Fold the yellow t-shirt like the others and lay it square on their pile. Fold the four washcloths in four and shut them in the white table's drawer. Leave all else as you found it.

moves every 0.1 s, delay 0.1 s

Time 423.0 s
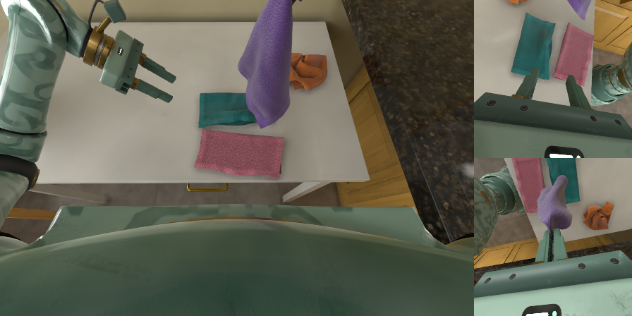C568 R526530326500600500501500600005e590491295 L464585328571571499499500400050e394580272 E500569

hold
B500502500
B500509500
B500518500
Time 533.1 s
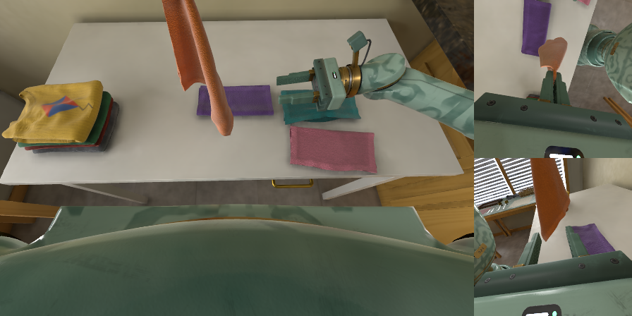C568 R528582326401517500500500600046e627560271 L479531326514599500500500400003e411498297 E500569

hold
hold
hold
hold
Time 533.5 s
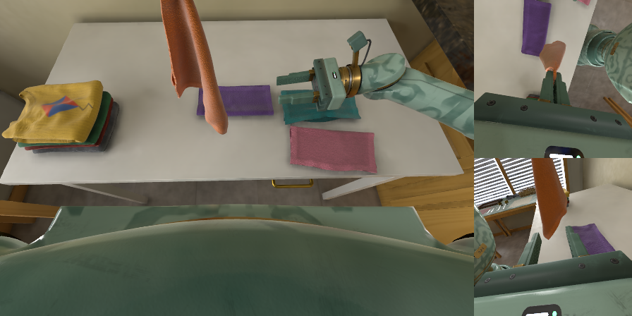C568 R528582326401517500500500600046e627560271 L479531326514599500500500400003e411498297 E500569

hold
hold
hold
hold
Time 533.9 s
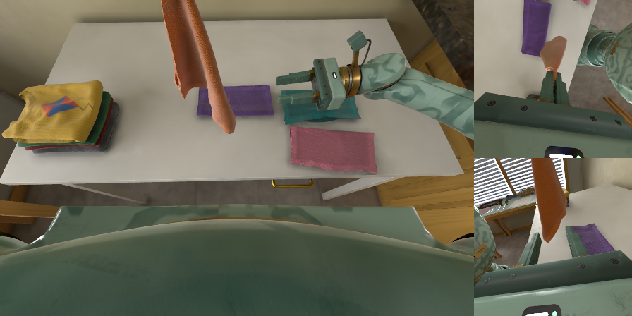C568 R528582326401517500500500600046e627560271 L479531326514599500500500400003e411498297 E500569

hold
hold
hold
hold
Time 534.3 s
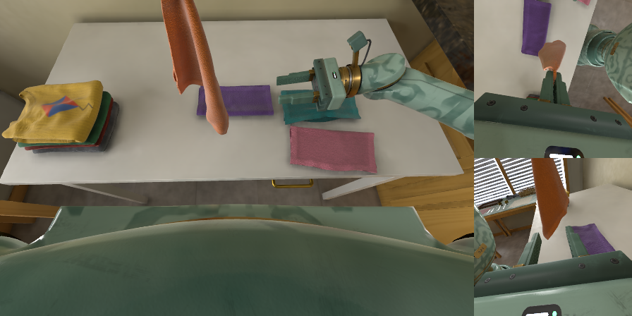C568 R528582326401517500500500600046e627560271 L479531326514599500500500400003e411498297 E500569

hold
hold
hold
hold
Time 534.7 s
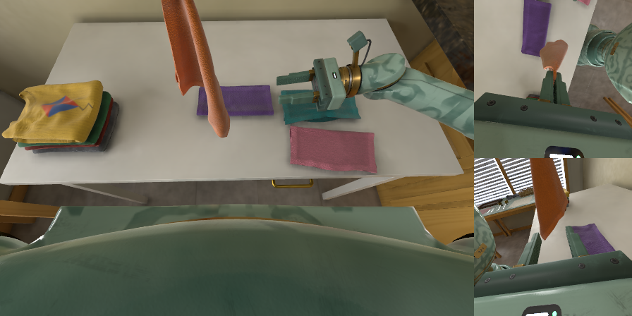C568 R528582326401517500500500600046e627560271 L479531326514599500500500400003e411498297 E500569

hold
hold
hold
hold
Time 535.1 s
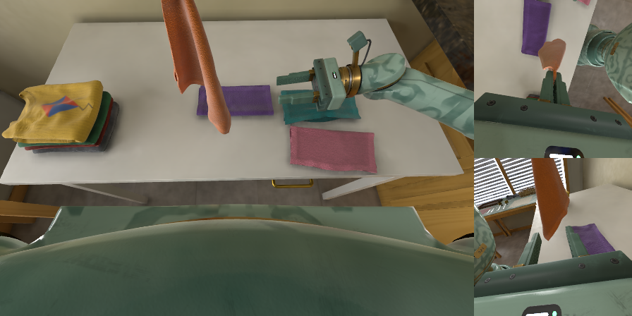C568 R528582326401517500500500600046e627560271 L479531326514599500500500400003e411498297 E500569

hold
hold
hold
hold
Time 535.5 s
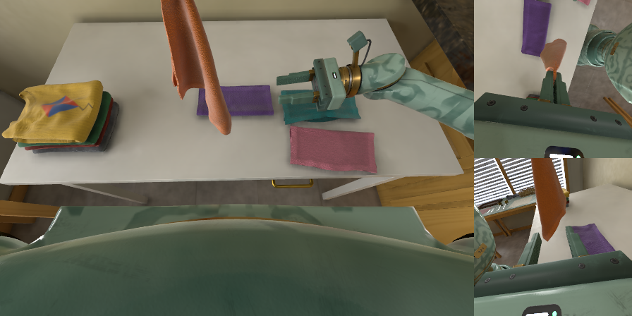C568 R528582326401517500500500600046e627560271 L479531326514599500500500400003e411498297 E500569

hold
hold
hold
hold
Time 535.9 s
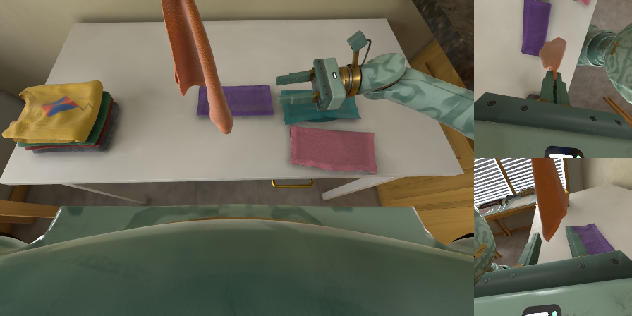C568 R528582326401517500500500600046e627560271 L479531326514599500500500400003e411498297 E500569

hold
hold
hold
hold
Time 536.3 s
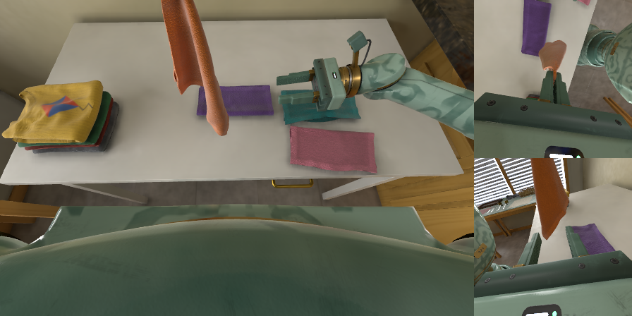C568 R528582326401517500500500600046e627560271 L479531326514599500500500400003e411498297 E500569

hold
hold
hold
hold
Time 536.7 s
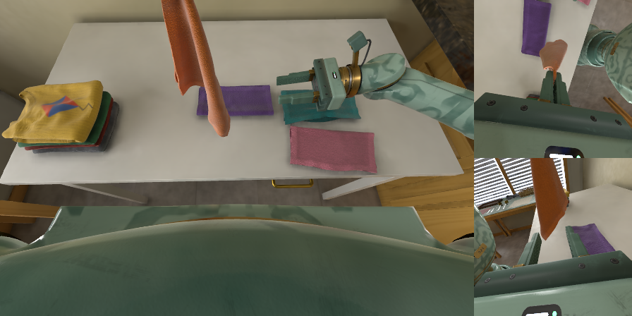C568 R528582326401517500500500600046e627560271 L479531326514599500500500400003e411498297 E500569

hold
hold
hold
hold
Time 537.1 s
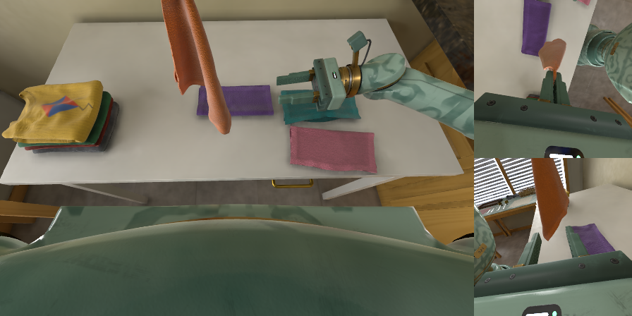C568 R528582326401517500500500600046e627560271 L479531326514599500500500400003e411498297 E500569

hold
hold
hold
hold
